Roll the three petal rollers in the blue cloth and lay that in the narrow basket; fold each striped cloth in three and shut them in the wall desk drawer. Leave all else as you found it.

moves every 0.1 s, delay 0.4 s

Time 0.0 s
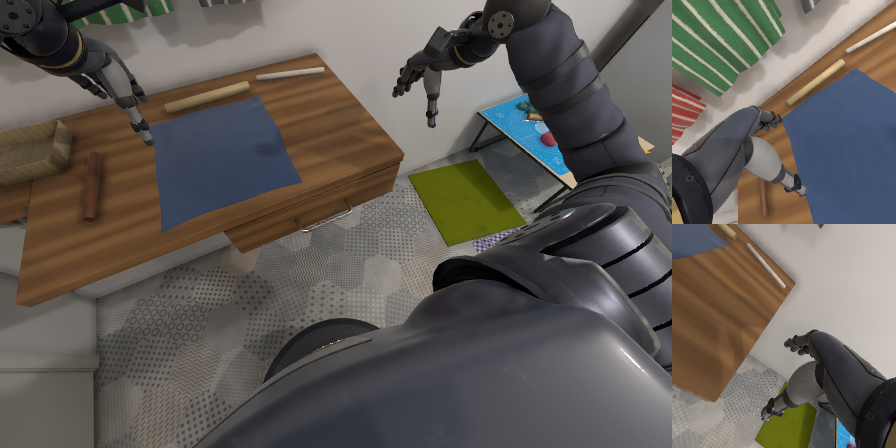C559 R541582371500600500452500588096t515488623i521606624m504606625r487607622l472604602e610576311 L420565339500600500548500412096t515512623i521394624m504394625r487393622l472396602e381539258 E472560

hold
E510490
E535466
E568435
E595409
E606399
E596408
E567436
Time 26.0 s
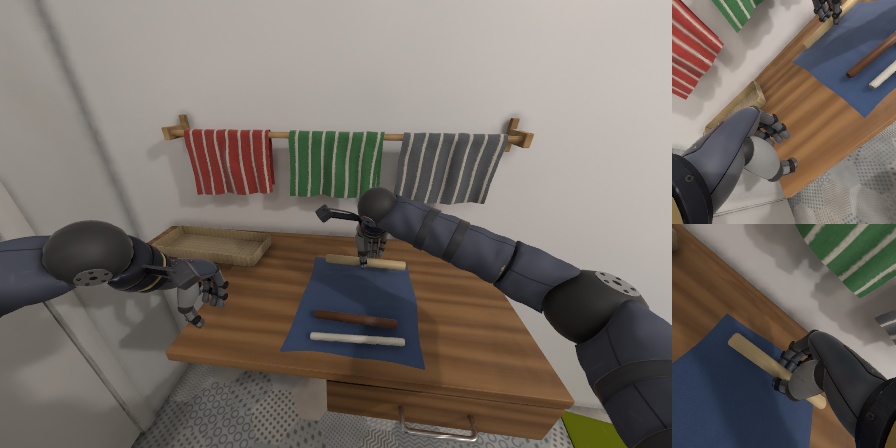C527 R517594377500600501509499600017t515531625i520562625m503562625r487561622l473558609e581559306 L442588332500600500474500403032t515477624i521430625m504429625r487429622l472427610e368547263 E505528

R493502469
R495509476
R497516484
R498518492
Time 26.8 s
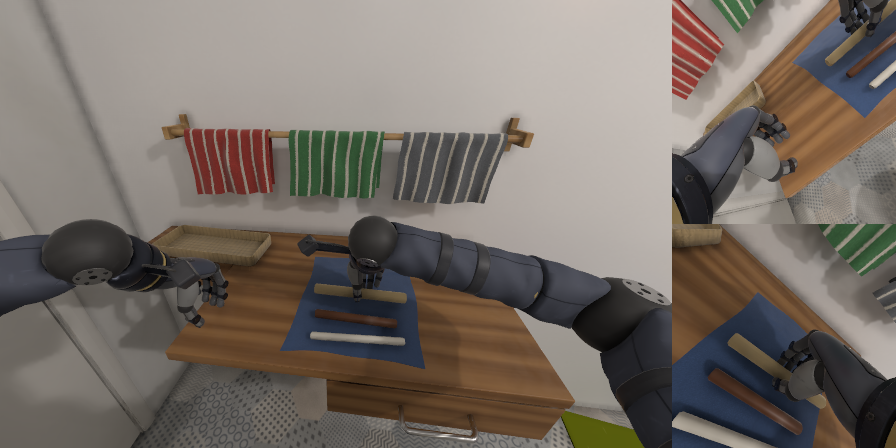C527 R512597353500600500508500600017t515530625i520562625m503562625r487561622l473558609e587561304 L442588332500600500474500403032t515477624i521430625m504429625r487429622l472427610e368547264 E505528

hold
Rt499513496i500492498m500497499r500497499
Rt500504499i500497499m500499500r500499500
Rt500499500i500501500m500501500r500501500l500501500
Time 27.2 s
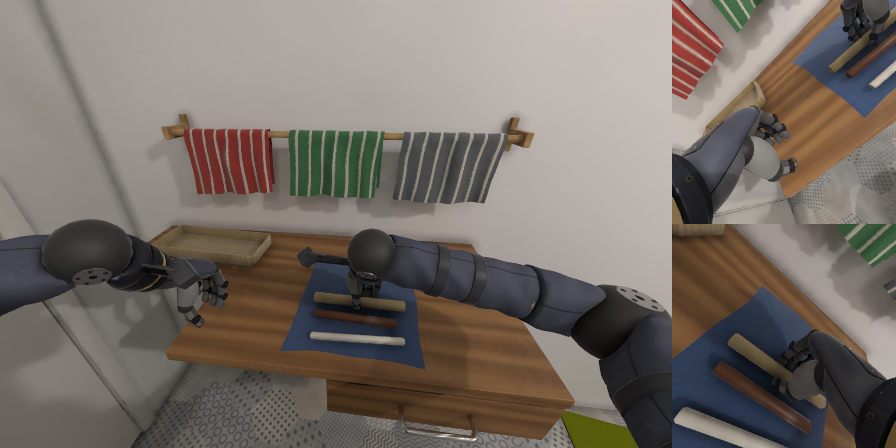C527 R512601352500600500508500600017t515531625i521562626m504562625r487561622l473558609e587563304 L442588332500600500474500403032t515477624i521430625m504429625r487429622l472427610e368547264 E505528

Rt500498500i500502500m500502500r500502500l500503500
Rt500497500i500504500m500504500r500503500l500504500
Rt500496500i500504500m500504500r500504500l500505500
Rt500496500i500505500m500504500r500507500l500509500
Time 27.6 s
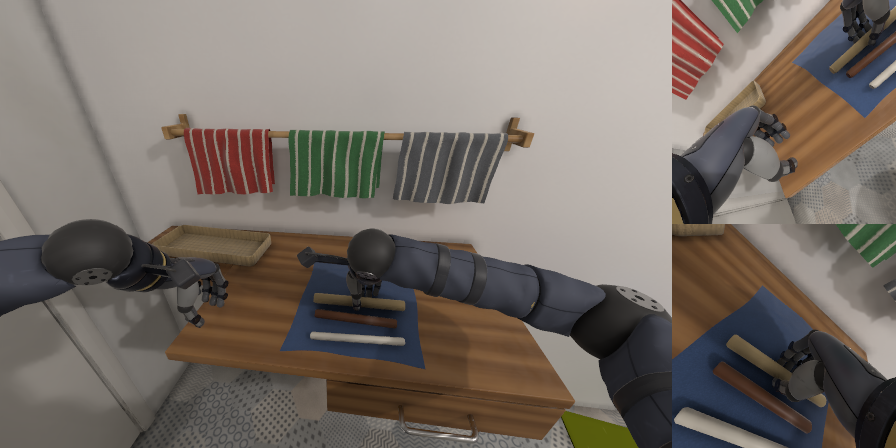C527 R512601352500600500508500600018t515529625i521562626m504563625r487561622l473558609e587563304 L442588332500600500474500403032t515477624i521430625m504429625r487429622l472427610e368547263 E505528

Rm500503500l500509500
Rt500499500
hold
hold
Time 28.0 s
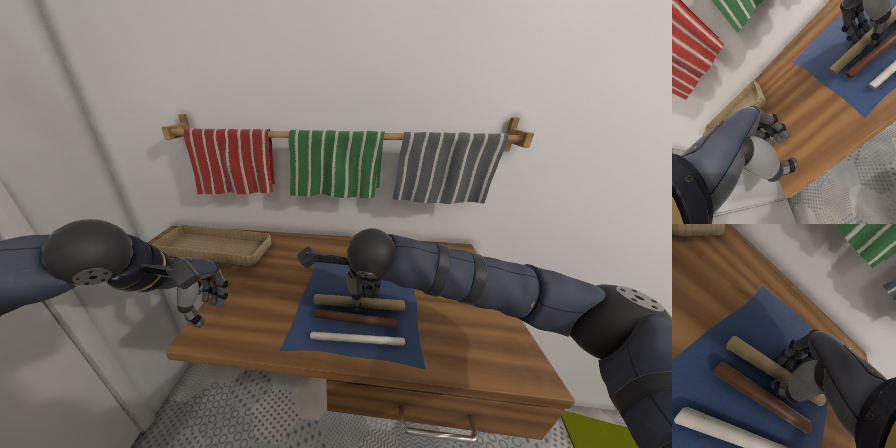C527 R512601352500600500508500600027t515525625i521567626m504567625r487565622l472564609e587563304 L442588332500600500474500403032t515477624i521430625m504429625r487429622l472427610e368547264 E505528

hold
R500494499 L506500499t500499500i500501500m500501500r500501500l501501500
R501486499 L512501499500499500500
R503479497 L518502498
R506477493 L522503497500499500500
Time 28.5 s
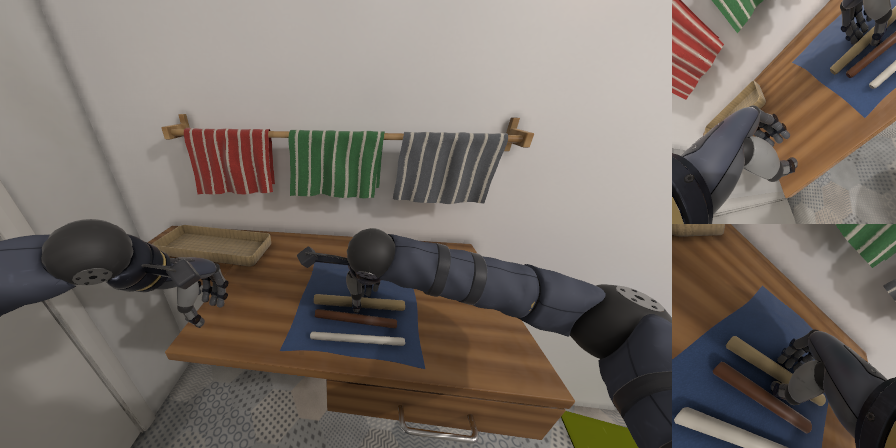C527 R512601352500600500508500600031t515524625i521570626m504569625r487570622l472571609e587563304 L442588332500600500474500403032t515477624i521430625m504429625r487429622l472427610e368547264 E505528

R511484486e512489495 L524503497500499500500
R517492482 L524503497500499500500e514485520
R520497479 L524503497500499500500e516485520
R520499478 L525503497500498500500e515485520
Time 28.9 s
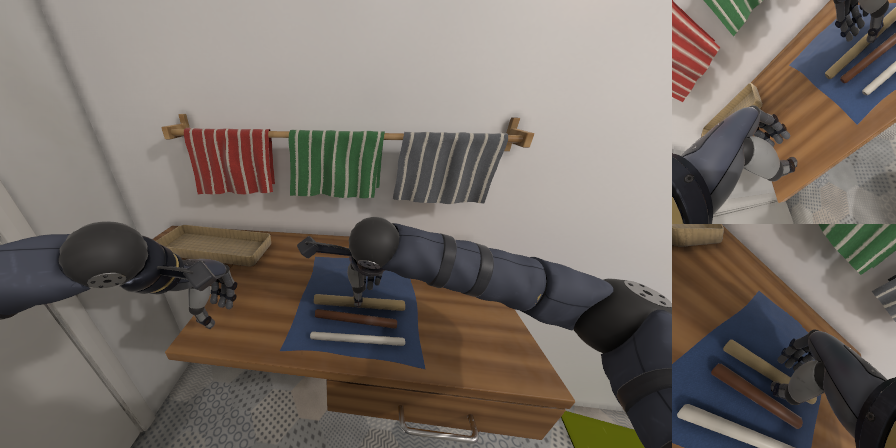C527 R513593350500600500508500600031t515524625i521570626m504569625r487570622l472572609e588560303 L449589331500600500475500403030t515476624i521431625m504430625r487430622l473428610e371543269 E505528

R519500478 L524503497
R519500479 L524503497500499500500
R519500479 L524503497500499500500
R519500478 L524503497500499500500
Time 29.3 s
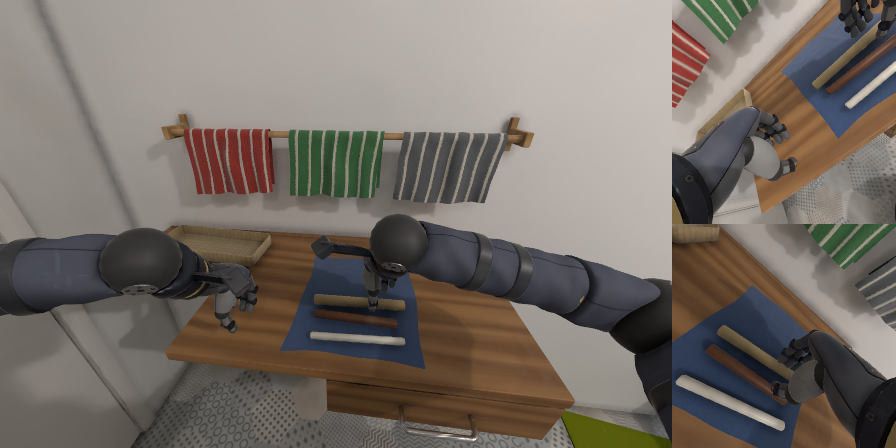C527 R519591343500600500508500600031t515524625i521570626m504569625r487570622l472572609e594558300 L458590330500600500477500403030t515476624i521431625m504430625r487430622l473428610e375539276 E505528

R518503477 L523503498
R516507477500501500500 L523503498501499500500
R512509479 L521505497500498500500
R509510481 L517508497
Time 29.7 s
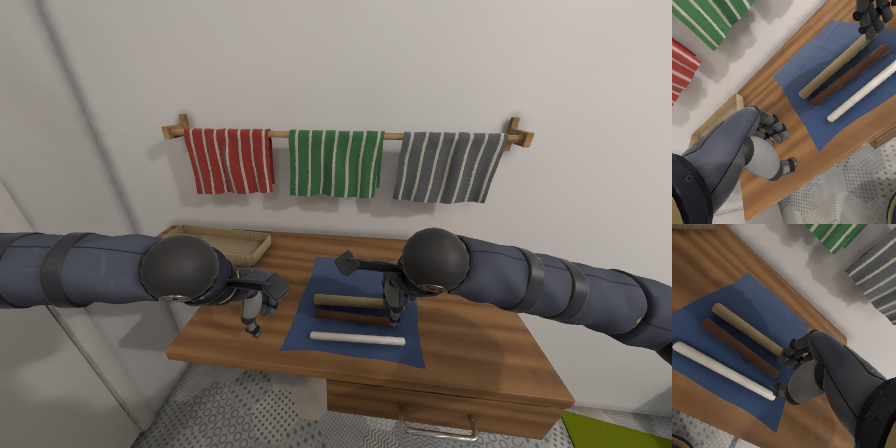C527 R528591334500600500508500600031t515524625i521570626m504569625r487570622l472572609e603559295 L468591329500600500479500402030t515476624i521431625m504430625r487430622l473428610e383534285 E505528

R506509485 L509509498
R504506490 L502509499
R502503495
L500502500
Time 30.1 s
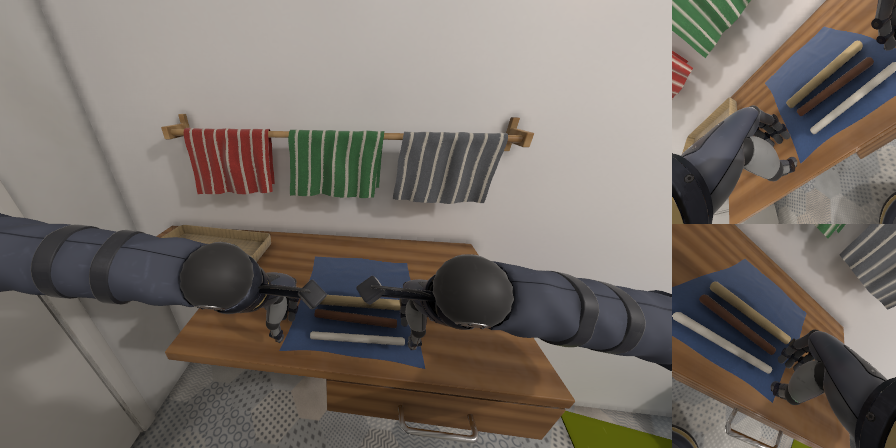C527 R534594323499600501509499600031t515524625i521570626m504569625r487570622l472572609e612561289 L478594328500600500481499402030t515476624i521431625m504430625r487430622l473428610e394530295 E505528

hold
R500500500
hold
R499503500 L500503500
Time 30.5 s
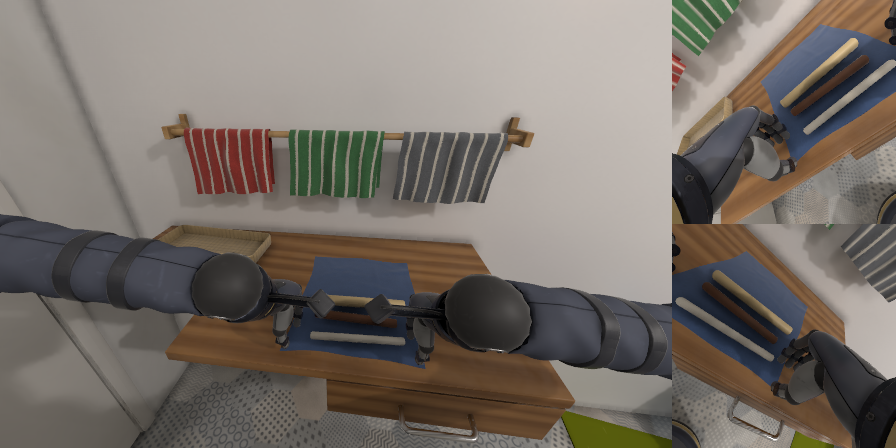C527 R536596320500600500509500600031t515524625i521570626m504569625r487570622l472572609e613562287 L479596328500600500481500402030t515476624i521431625m504430625r487430622l473428610e395531296 E505528

R499507501 L500506501
R499508501 L501508501
R500508501 L501508501e502501502
R499508500e500501500 L501508501e501500502
R499508500 L501507501
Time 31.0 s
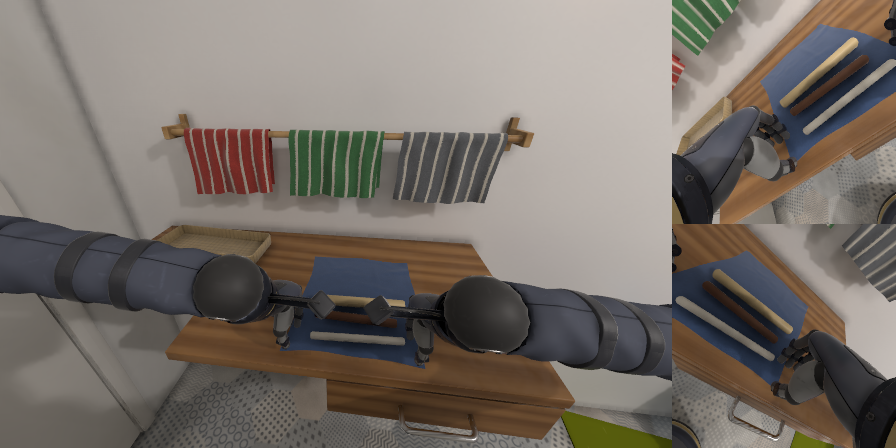C527 R535598321500600500509500600031t515524625i521570626m504569625r487570622l472572609e613563287 L479597328500600500481500402030t515476624i521431625m504430625r487430622l473428610e395532296 E505528

L501505500
L500502500
hold
hold
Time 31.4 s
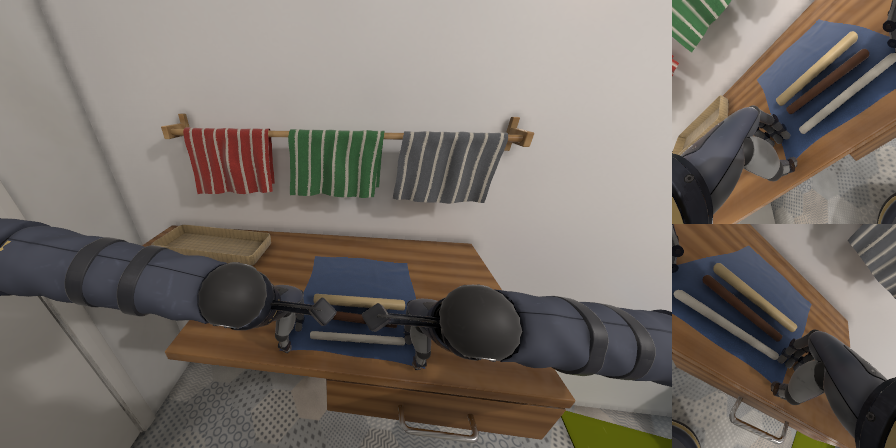C527 R535600321500600500509500600031t515524625i521570626m504569625r487570622l472572609e613564287 L479600328500600500481500402030t515476624i521431625m504430625r487430622l473428610e396532297 E505528

Rt500506500i500494500m500495500r500495499l500496500 Lt500496500i500503500m500504500r500505500l500504500
Rt500507500i500493500r500494499l500495500 Lt500495500i500504500m500505500
Rt500507500i500493500m500494500r500494500l500495500 Lt500495500i500504500m500505500r500506500l500504500
Rt500506500i500493500m500494500r500495500l500495500 Lt500495500i500504500m500505500r500506500l500505500
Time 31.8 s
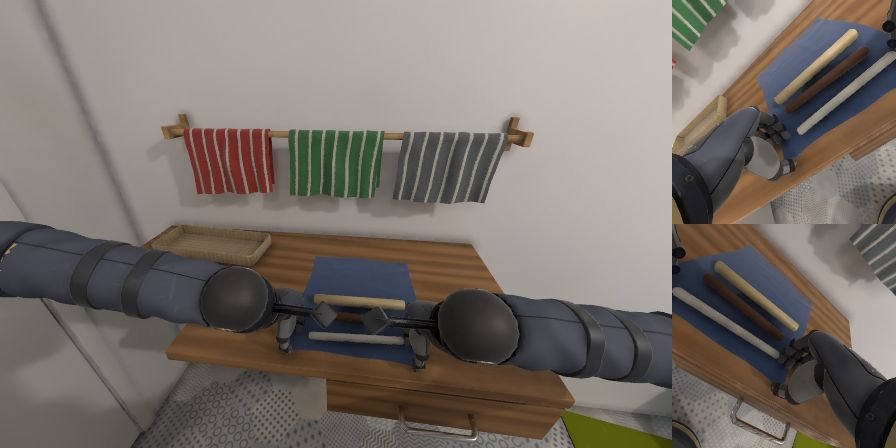C527 R535601321500600500509500600031t515524625i521570626m504569625r487570622l472572609e613564287 L479601328500600500481500402030t515476624i521431625m504430625r487430622l473428610e396533298 E505528

Rt500505500i500493500m500494500r500495500l500495500 Lt500496500i500504500m500505500r500506500l500505500
Rt500505500i500493500m500494500r500495500l500495500 Lt500496500i500504500m500505500r500506500l500506500
Rt500506499i500492499m500494499r500495500l500495500 Lt500495500i500505500m500505500r500506500l500506500
Rt500506499m500494499r500495500l500495500 Lt500495500i500505500m500505500r500506500l500506500
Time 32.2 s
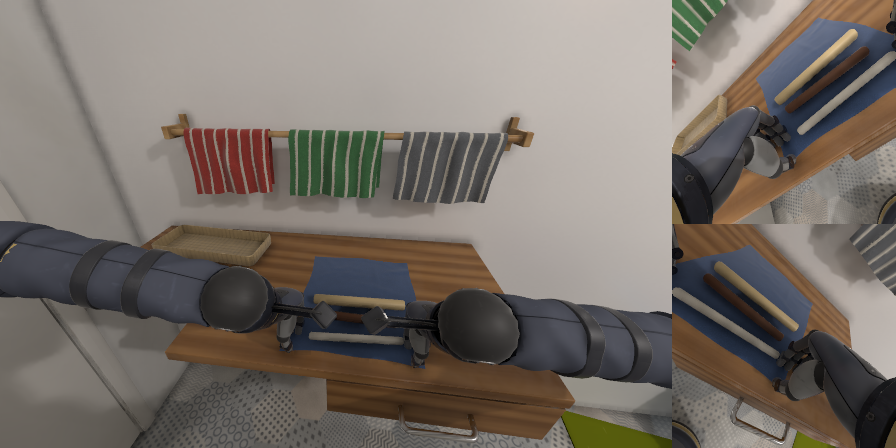C527 R535601321500600500509500600015t515532625i521561626m504562626r487563622l472565609e613564287 L479601328500600500481500402019t515470624i521436625m504436625r487437622l473434610e396533298 E505528

Rt500505500m500495500r500495500l500495500 Lt500495500i500505500m500505500r500506500l500506499
Rm500496500r500495500l500495500 Lt500495500i500505500m500505500l500506499
Rm500501500r500496500l501496500 Lt500495500i500505500m500505500
Rt501507498i499495499m500498500 Lt500495500i500505500
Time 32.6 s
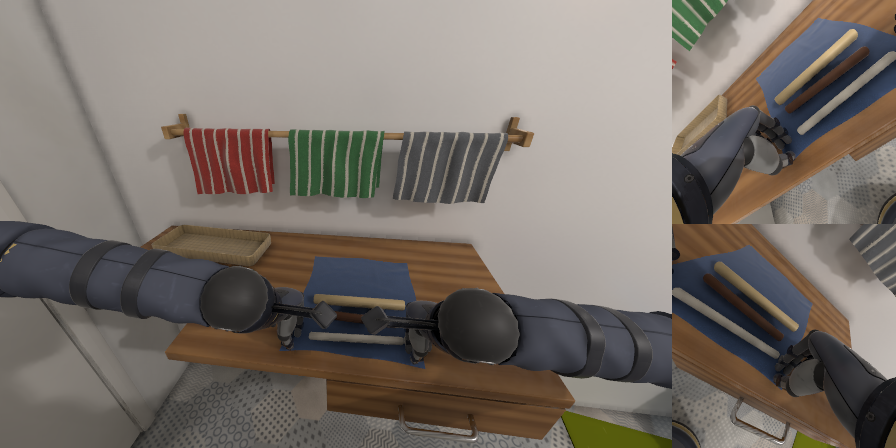C527 R535601321500600500509500600001t515538624i521553626m504555625r487557622l472560609e613564287 L479601328500600500481500402009t515465625i521441625m504442626r487444622l472441610e396533298 E505528

Rt502514495i499491497m500497499 Lt500494498i500503499m500502499
Rt503520491i499487495m500494497 Lt501487495i499507497m500504498
Rt502511496i499493497m500497499 Lt501486495i499508497
Rt501502499i499497499m500499500 Lt500497499i499503499m500501500
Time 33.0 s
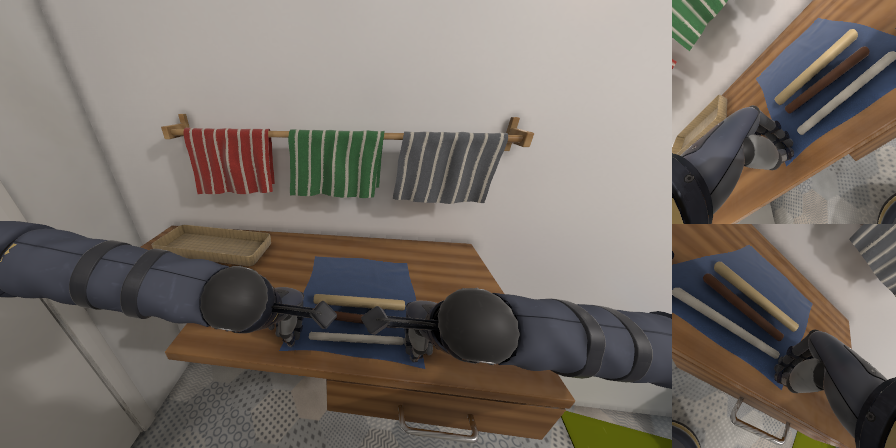C527 R535601321500600500509500600000t515541625i521552626m504552625r487552622l472554609e613564287 L479601328500600500481500402000t515459625i521447626m504448626r487449622l472447609e396533298 E505528

Rt501501499i499498499
Rt501501499i500497499 Li500503499
Rt501503499
hold
hold
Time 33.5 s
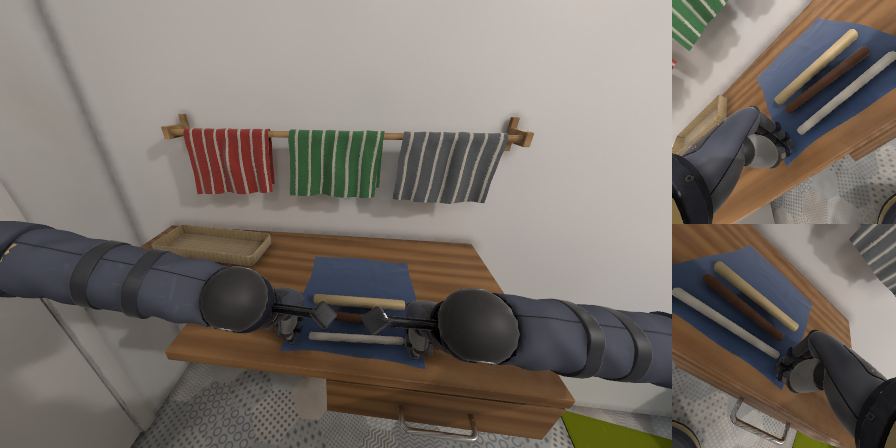C527 R535601321500600500509500600000t514543624i521552626m504550625r487551622l473553609e613564287 L479601328500600500481500402000t515456624i521447626m504450625r487449622l472447609e396533298 E505528

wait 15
Rt501501499i500499499m500502500r500502500l499501500 Lt501498499i499501499m500499499r500499500l500498501
Rt500493500i501510501m500508500r500509501l499507501 Lt500507500i500494500m500492500r500492500l499492501
Rt500484501i501515501m499520503r500516501l499516501 Lt500516501i500487501m500484501r500484501l499488501
Rt500482501i500513500m500514500r500517500l500517500 Lt500518500i500484500m500483500r500482500l500485500
Rt501488501i499510499m501511500r500510499l501511499 Lt500513500m500488500r501489499l501488499
Ri499506499m501505499r500505499l501505499 Ll501492499
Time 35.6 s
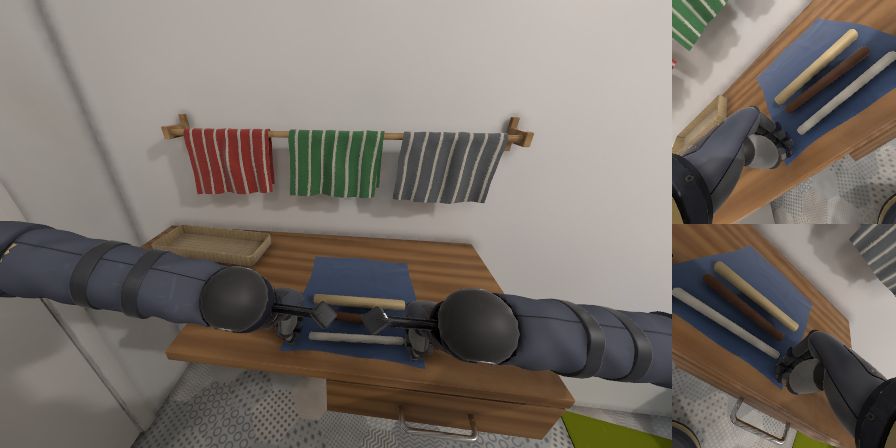C527 R535601321500600500509500600000t514541624i521552626m504551625r487552622l472554609e613564287 L479601328500600500481500402000t515458624i521447625m504449625r487448622l472446609e396533298 E505528

Rt500499500
Lr500499500
hold
hold
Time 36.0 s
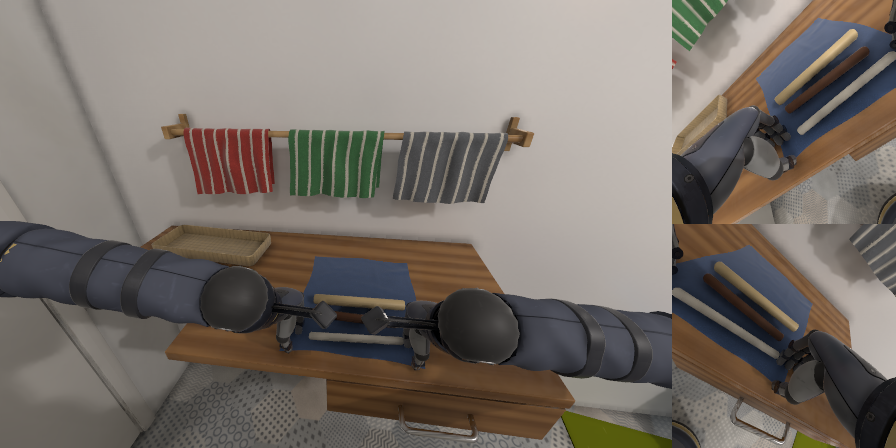C527 R535601321500600500509500600029t515524625i521568626m504568626r487570622l472571609e613564287 L479601328500600500481500402030t515475624i521431625m504431625r488430622l472429609e396533298 E505528

hold
hold
hold
L500499500
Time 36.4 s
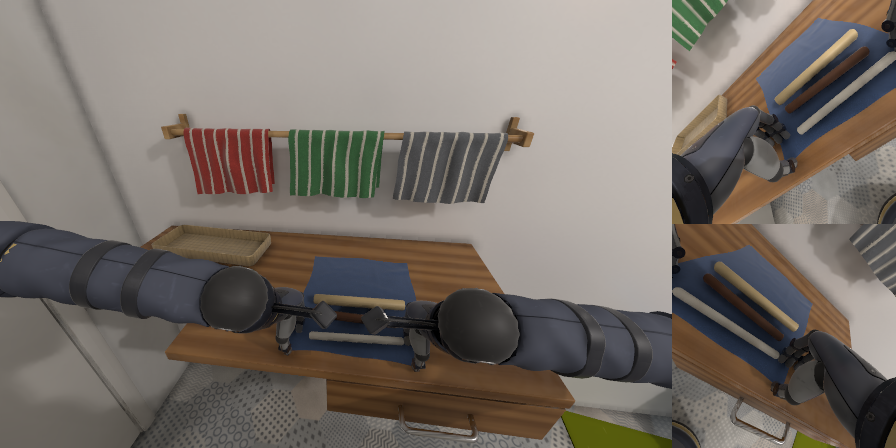C527 R535601321500600500509500600032t515524625i521570625m504571626r487571621l473573609e613564287 L479601328500600500481500402032t515477624i521430625m504430625r488429621l472427609e396533298 E505528

hold
R500499500
hold
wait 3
R500501500 L500501500
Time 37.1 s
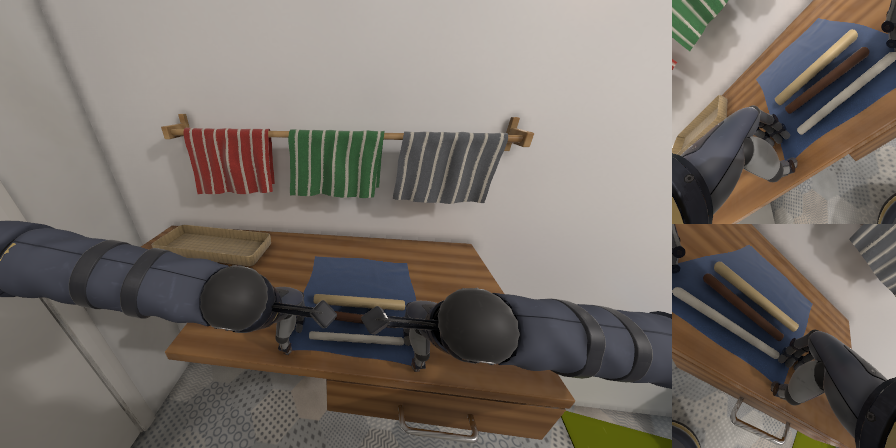C527 R535601321500600500509500600032t515524625i521570625m504571626r487571621l473573609e613564287 L479601328500600500481500402032t515477624i521430625m504430625r488429621l472427609e396533298 E505528

R500503501 L500502500
R500504501 L500503500
R501503501 L500503501
L500502500
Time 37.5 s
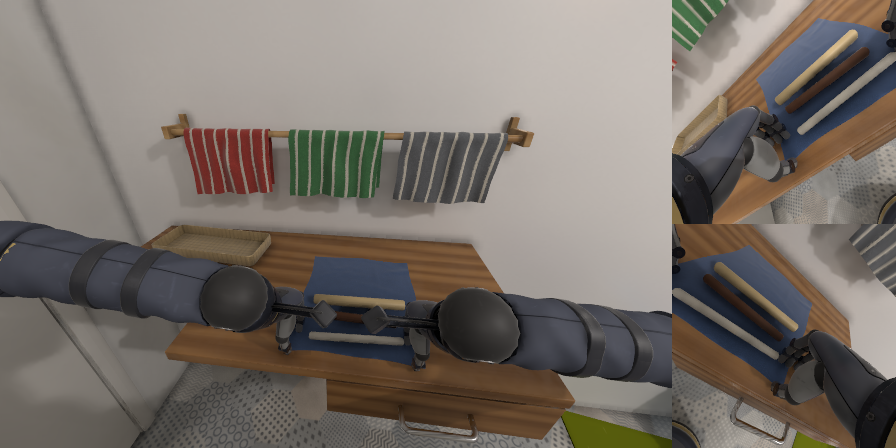C527 R535601321500600500509500600032t515524625i521570625m504571626r487571621l473573609e613564287 L479601328500600500481500402032t515477624i521430625m504430625r488429621l472427609e396533298 E505528

R500502500 L500502500
L500502500500500500500
hold
Rt500505500i500496500m500496500r500496500l500496500 Lt500496500i500503500m500504500r500504500l500504500
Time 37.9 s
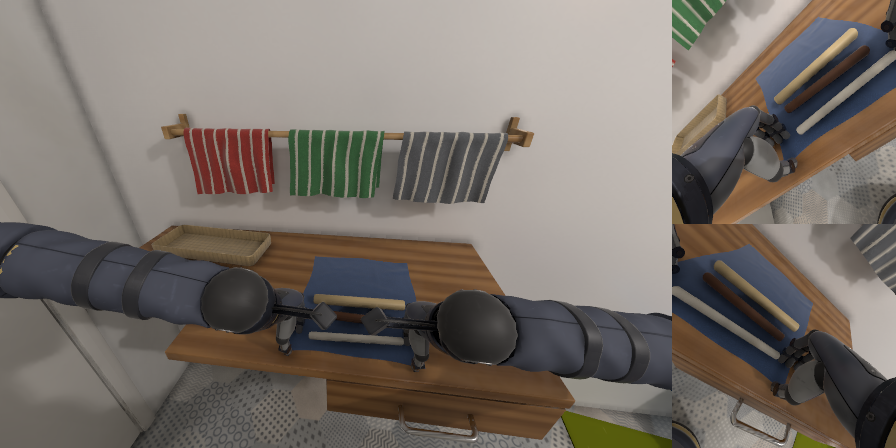C527 R535602321500600500509500600032t515523625i521570625m504570625r487571621l473573609e613565287 L480602329500600500481500402032t515477624i521430625m504430625r488429621l472427609e396533298 E505528

Rt500506500i500495500m500495500r500495500l500495500 Lt500495500i500504500l500505500
Rt500506500i500495500m500495500r500495500l500495500 Li500504500m500505500r500504500l500505500
Rt500507499i500495500m500495500r500495500l500495500 Lt500496500i500504500m500505500r500504500l500505500
Rt500507499i500495500m500495500r500495500l500495500 Lt500495500i500505500m500505500r500504500l500505500
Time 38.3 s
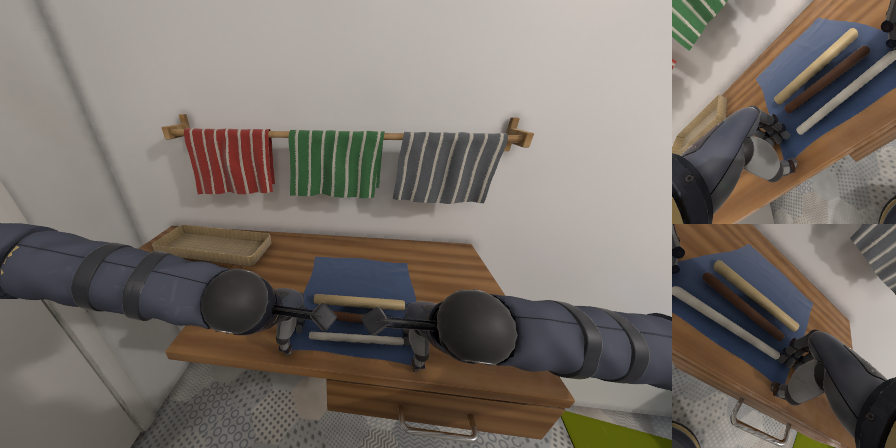C527 R535602321500600500509500600032t515524625i521570625m504570625r487571621l473572609e613565287 L480602329500600500481500402031t515477624i521430625m504430625r488429621l472427609e396534298 E505528

Ri500495500m500495500r500495500l500495500 Li500505500m500505500r500504500l500505500
Rt500505500i500495500m500495500r500495500l500495500 Lt500495500i500505500m500505500r500504500l500505500
Rt500504500i500495500m500495500r500495500l500495500 Lt500494500i500505500m500505500r500504500l500505500
Rt500504500i500494500m500495500r500495500l500495500 Lt500494500i500505500m500505500r500504500l500505500
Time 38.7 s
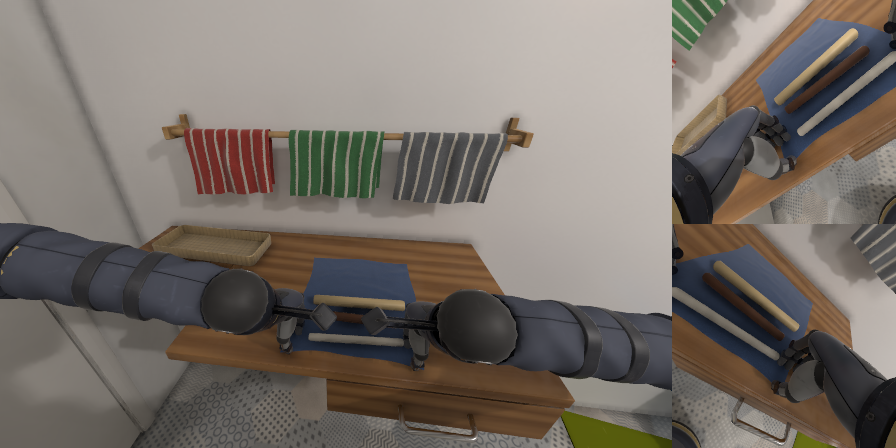C527 R535602321500600500509500600021t515528625i521563625m504564625r487564621l472565609e613565287 L480602329500600500481500402022t515473624i521435625m504436625r488435621l472434609e396534298 E505528

Rt500505500i500494500m500495500r500495500l500495500 Lt500493500i500506500m500505500r500504500l500505500
Rt500505500i500494500m500495500r500495500l500495500 Lt500492499i500506500m500505500r500504500l500505500
Rt500505500i500494499m500495500r500495500l500495500 Lt500491499i500506500m500505500r500504500l501505500
Rt500506500i500494499m500495500r500495500l501495500 Lt500491499i500506499m500505500r500504500l501505500
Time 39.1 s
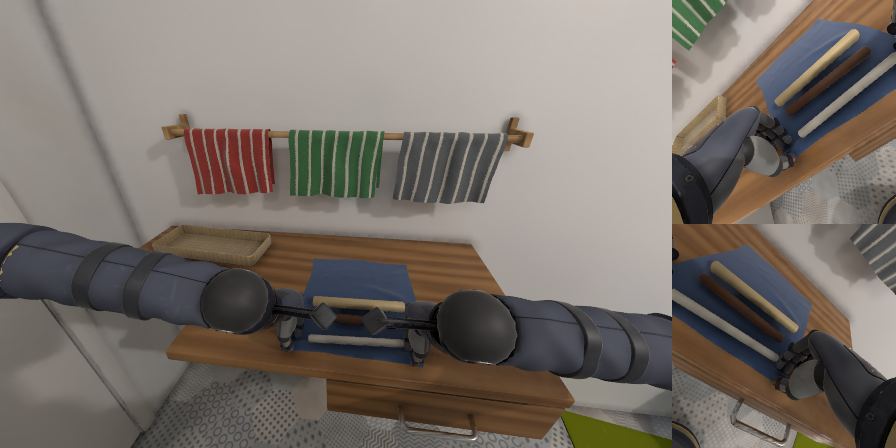C527 R535602322500600501509499600009t515533625i521557626m504558625r487558622l472559609e613565287 L480602329500600500481500402012t515469625i521441626m504443625r488440621l472441609e396533298 E505528

Rt500507500m500494500r500495500l501496500 Li500506499m500505500r500505500l500505500
Rt500509499i500496499 Lt500493499i500505498r500505500l500503500
Rt500508498i499495499m500498499 Li499504499m500502499r500506500
Rt501517494i499490497m500496498l500499500 Lt502484495i499507498m500504498
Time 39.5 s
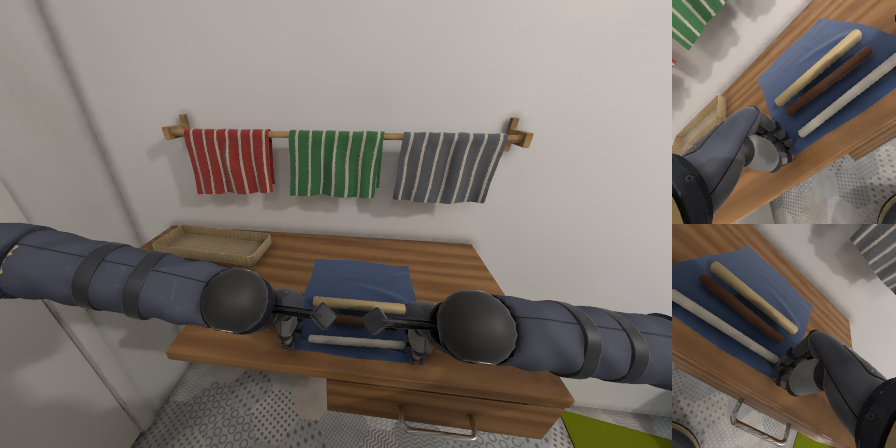C527 R535602322500600501509499600000t515537625i521551626m504553626r487552622l472553609e613565287 L480602329500600500481500402000t515463625i521447626m504448626r488444621l472446609e396533298 E505528

Rt502525490i498486494m500494496 Lt503476490i499511495m500507496
Rt503527489i498485494m501493496 Lt503474489i499513494m501508496
hold
Li496512495
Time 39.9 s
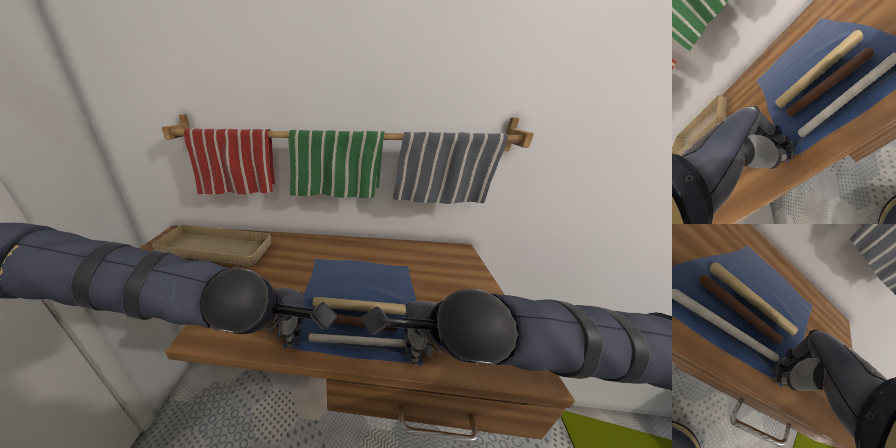C527 R535602321499600501509500600000t515538626i521550626m504549626r487547622l473549609e613565287 L480602329500600500481500402000t514461626i521451625m504451626r488452622l472451609e396533298 E505528

hold
hold
hold
hold
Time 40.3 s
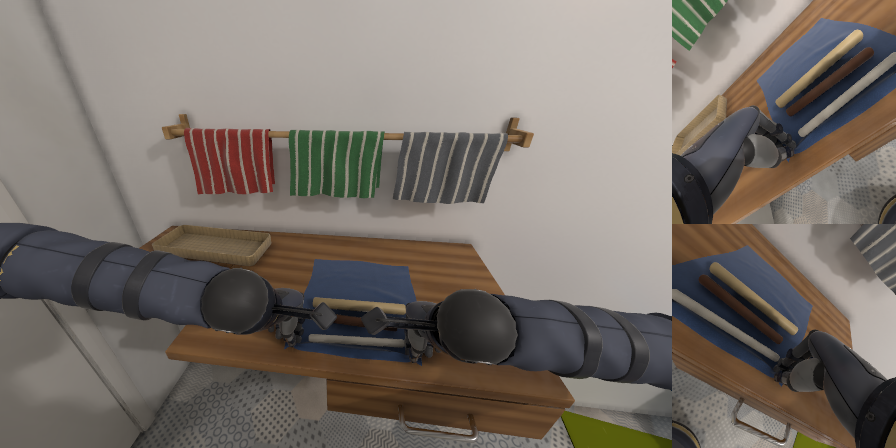C527 R535602321500600501509500600000t515540626i521550626m505549626r487547622l473549609e613565287 L480602329500600500481500402000t516459625i525452625m505451626r488453622l472451609e396534298 E505528

hold
hold
hold
hold
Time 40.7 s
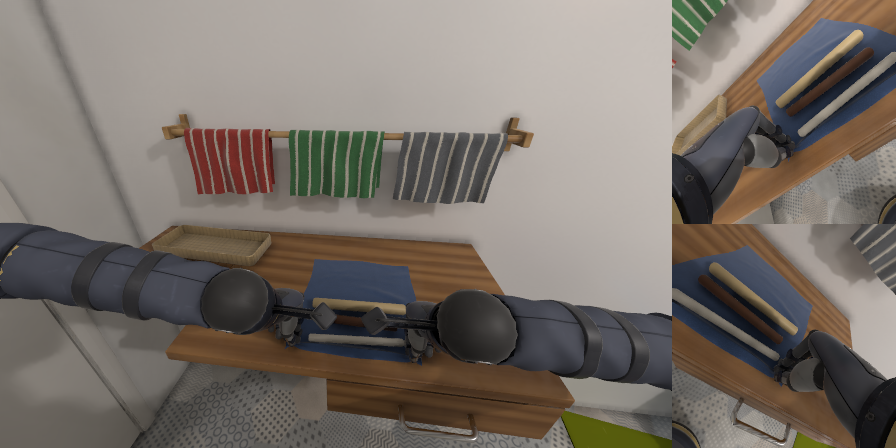C527 R535602321500600501509500600000t515540626i521550626m505549626r487547622l473549609e613565287 L480602329500600500481500402000t515458625i523451625m505451626r488453622l472451609e396534298 E505528

hold
hold
hold
R501499501 L500499502
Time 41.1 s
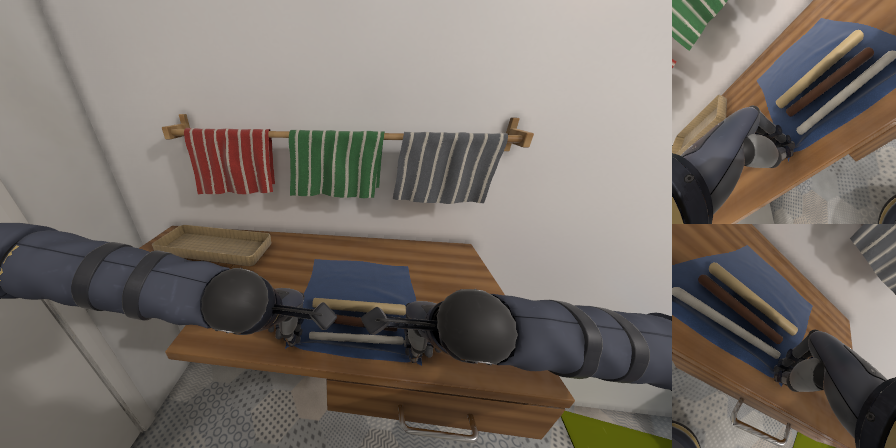C527 R535602321500600501509500600000t515540626i521550626m505549626r487547622l473549609e613565287 L480602329500600500481500402000t515458625i523451625m505451626r488453622l472451609e396534298 E505528

R501496502 L500496503
R501492503 L500492503
R500488504 L500488503
R500487505 L500487505
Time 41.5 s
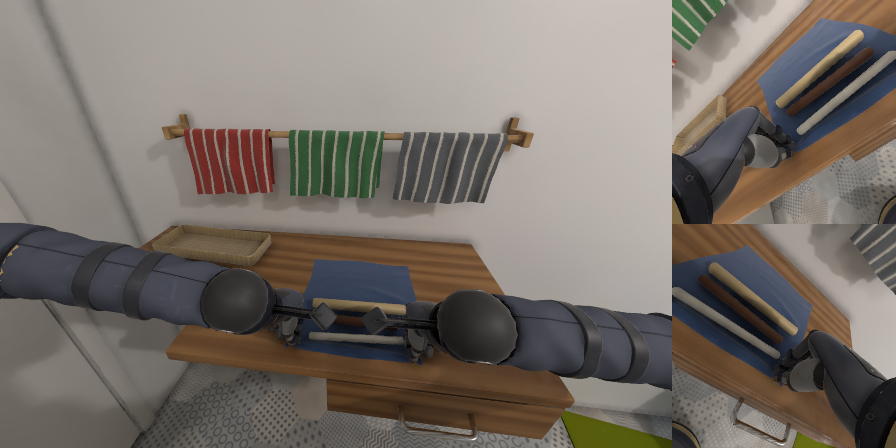C527 R535602321500600500509500600000t515540626i521550626m505549626r487547622l473549609e613565287 L480602329500600500481500402000t515458625i523451625m505451626r488453622l472451609e396533298 E505528

R501489507 L501489507
R501491509 L501491510
R501494511 L501493511t501503501i498499500m499497500r500496500l500498500
R501496512 L501496512l500496500
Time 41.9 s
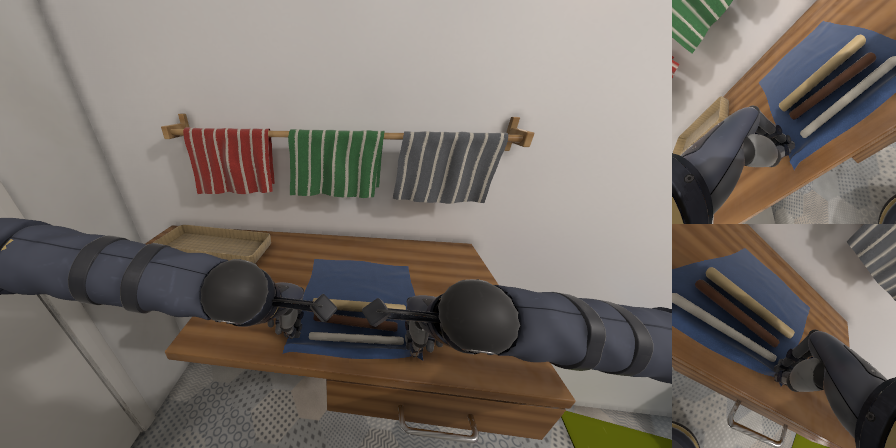C527 R535598323500600500509500600000t515540626i521550626m505549626r487547622l473549609e613563288 L480598330500600500481500402000t514454623i523451625m505453625r488453622l472451609e396532297 E505528

R502498511 L502498513
R502498511 L502498512t502491497i498507497m500502499
R501498511 L501498510t501495498i499506498m500501499
R500499509 L501499508t501500500i500503499m500499500
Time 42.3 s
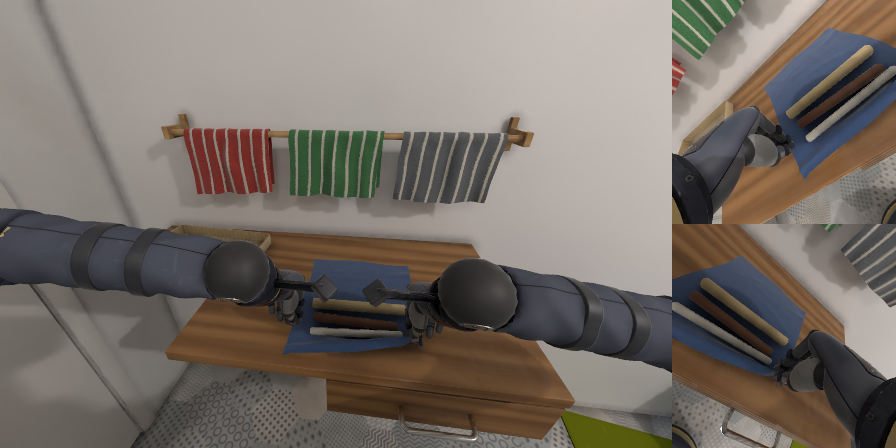C527 R536594327500600500509500600000t515540626i521550626m505549626r487547622l473549609e612561288 L480594334500600500481500402000t514455624i522448626m504451625r488451621l472450609e396531297 E505528

R500499506 L501500506t501501500i500503499
hold
L500500501t501500499
hold
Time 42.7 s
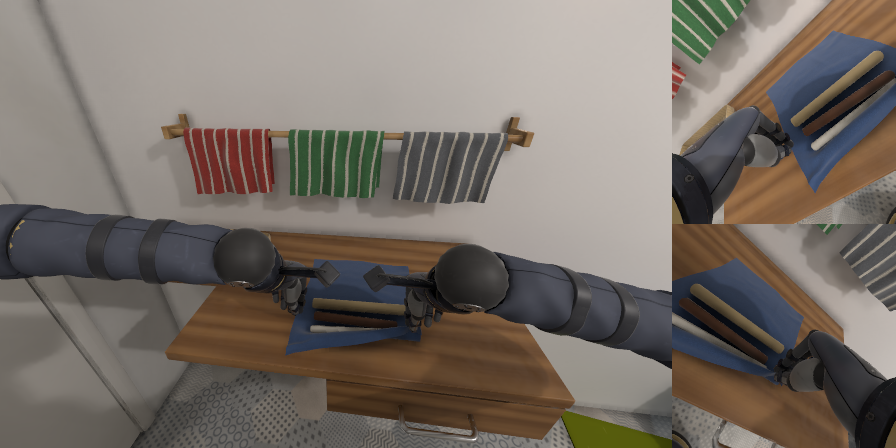C527 R536594332500600500509500600000t515540625i521550626m505549626r487547622l473549609e612561289 L480594339500600500481500402000t514454623i521447626m504451625r488449622l472447609e397531298 E505528

R500500500 Lt500499499
hold
Li500502499
hold
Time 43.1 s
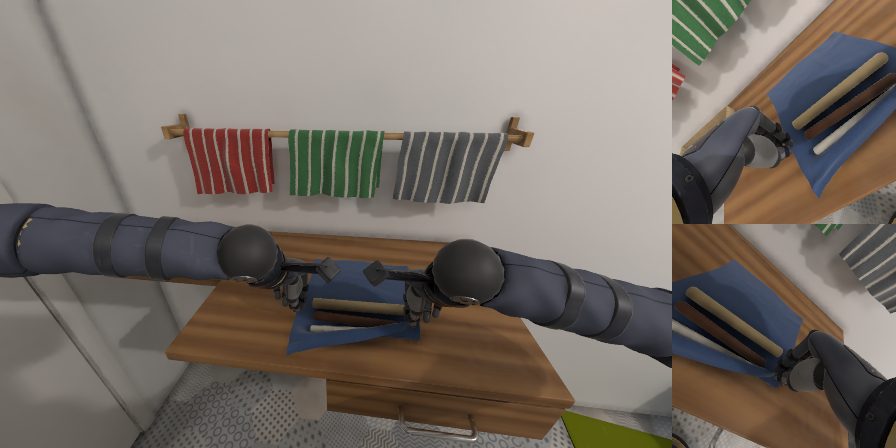C527 R536594333500600500509500600000t515540626i521550626m505549626r487547622l473549609e612561289 L481594340500600500481500402000t514455623i522448626m504450625r488449622l472447609e398531298 E505528

hold
hold
hold
Lt500500499i500502500
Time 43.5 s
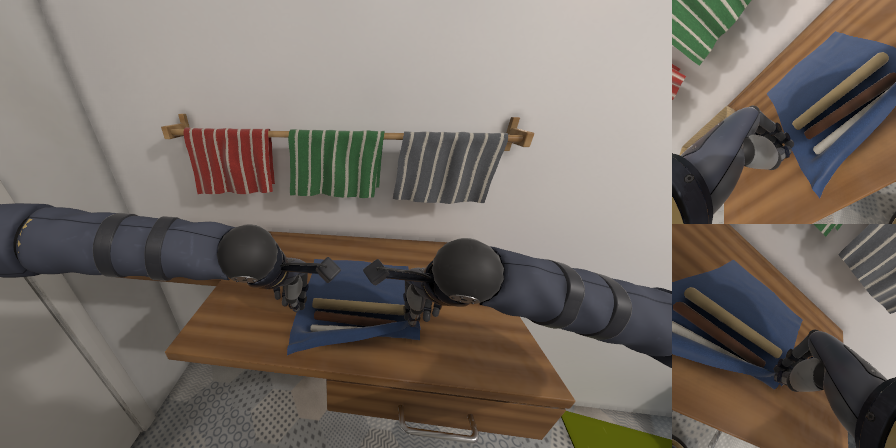C528 R536594333500600500509500600000t515540625i521550626m505549626r487547622l473549609e612561289 L481594340500600500481500402000t514455623i522448626m504450625r488449622l472447609e398531298 E505528

hold
Lm499499501
L500500499i500501499m499498501r500499500
L500500497t500508501i501493501m499491501r499492501l499493501
L500500494500499500500t500520502i501483502m499484501r499483501l499485501
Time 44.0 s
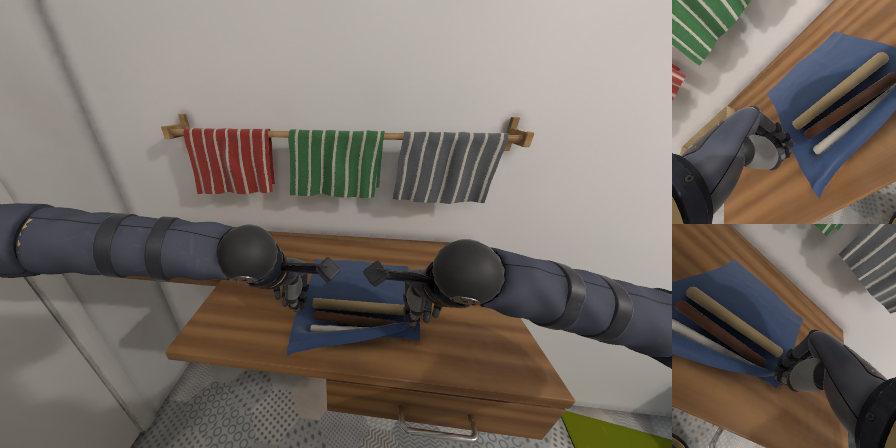C527 R536594333500600500509500600000t515540625i521550626m505549626r487547622l473549609e612561289 L481594340500600500481500402000t514455622i523448626m504450625r488449622l472447609e398531298 E505528

L500501492t500527501i499475500m500477500r500481500l500477500
L500502490500499500500i499482499m501483499r501488499e500496498
L500502489t501510500i498490498m501490499r501490499l501490499
L500501488500499500500m501496500r500493500l501496499
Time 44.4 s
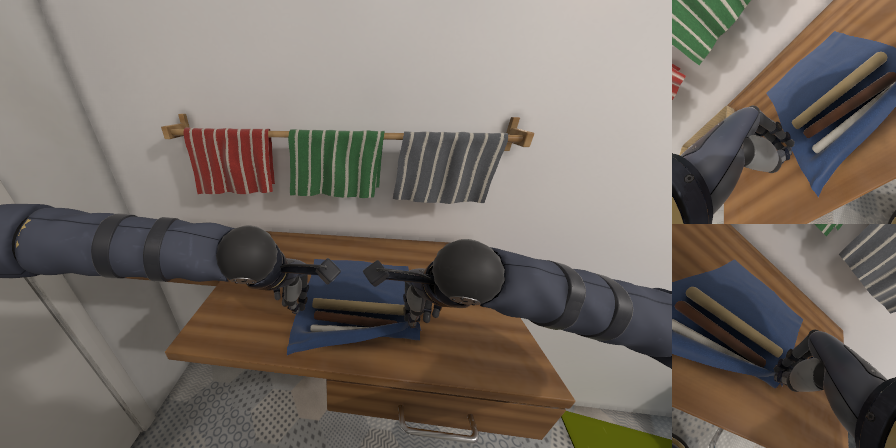C527 R536594333500600500509500600000t515540625i521550626m505549626r487547622l473549609e612561289 L481594339500600500482500402008t514464623i523441627m502441626r487441622l471440610e398531298 E505528

L500501489500498500500
L500501489
L500502489500499500500t500499500i500501500
L500503489m500501500
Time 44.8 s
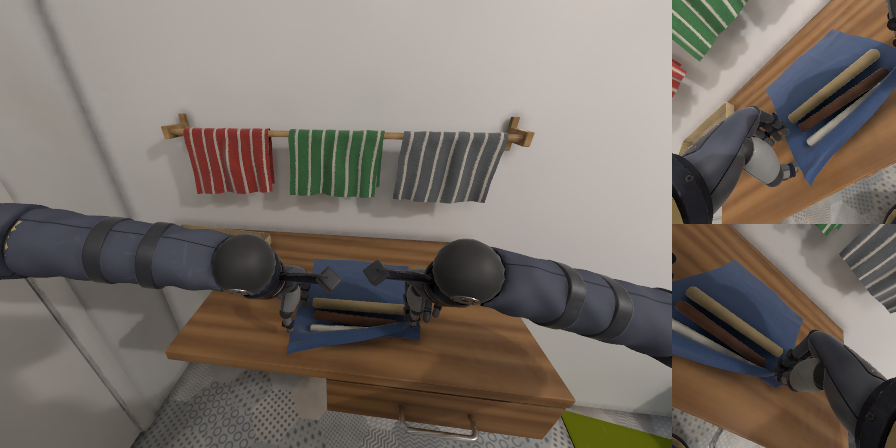C527 R536593333500600500509500600000t515540625i521550626m505549626r487547622l473549609e612561289 L481594334500600500483500401045t514484624i521423626m503424625r488425622l472422609e397530297 E505528

L500505491500499500500
L500507492500499500500
L500510495t500500501
L500510497
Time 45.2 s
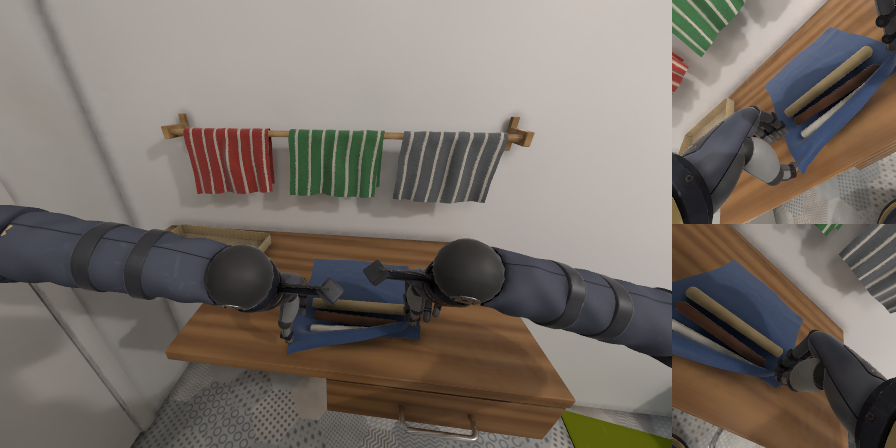C527 R536593333500600500509500600000t515540625i521550626m505549626r487547622l473549609e612561289 L481595330500600500485500401045t515483624i521423625m504423626r488423622l473421609e397530297 E505528

L501510499
L500509499
L500507499
L500505499
